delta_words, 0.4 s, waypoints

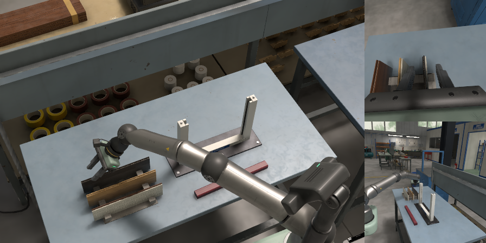R -321 1633 994, -64 72 -28, -41 0 91, 45. Base. Camera 2505, 1 80 60, 100 -1 0

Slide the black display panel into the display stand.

R right 1 down 47 near 1 ccw 1 B500500500
